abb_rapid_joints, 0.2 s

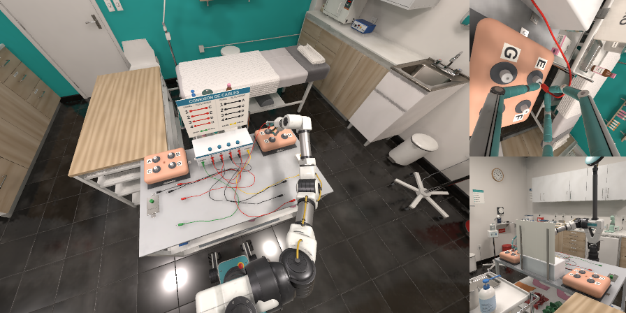R joints 67 42 -15 57 -134 76 172, 846 -486 148, 65 1 -76, 76 -8 65, 17, tips 0 -27 199, 9 5 201, -7 4 200. Torso joints 263. Base. Camera 146 -29 974, 53 -14 -84, -27 -96 0
MoveAbsJ [67.1,42.1,-15.1,56.8,-133.8,75.6,172.2], vmax, fine, tool0;
g_MoveTo 16.8;
Set_thumb [0.0,-26.5,199.4];
Set_index [8.6,4.8,201.1];
Set_middle [-7.1,3.8,200.2];
Set_torso [262.7];
Set_base [0.0,0.0,0.0];

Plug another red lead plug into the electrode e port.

MoveAbsJ [67.1,41.8,-15.1,55.9,-133.8,74.9,171.7], vmax, fine, tool0;
g_MoveTo 1.9;
Set_index [0.9,3.7,198.9];
Set_middle [0.0,2.6,197.9];
